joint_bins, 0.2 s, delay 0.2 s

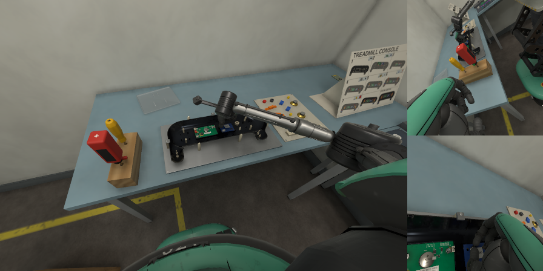R joints 51 47 -63 104 24 -87 85, 526 -229 32, -1 -1 -100, 83 -56 -1, 0, tips 17 35 107, 19 54 108, 7 44 66, -10 41 59, -22 40 54. L joints 43 108 -46 98 141 -78 -87, 342 460 223, -1 0 -100, -26 97 0, 16, tips 17 -25 107, 17 -68 108, 6 -43 74, -10 -41 66, -21 -39 59. Torso joints 275. Base. Head -15 47. Camera 116 -20 516, 59 -18 -79, -25 -97 2

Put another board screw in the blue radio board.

128 126 126 126 126 127 127 1 128 128 128 128 128 128 128 128 128 128 128 128 128 128 128 128 128 128 128 128 128 128 41 128 128 128 128 128 128 128 128 128 128 128 128 128 128 128 128 128 128 128 128 128
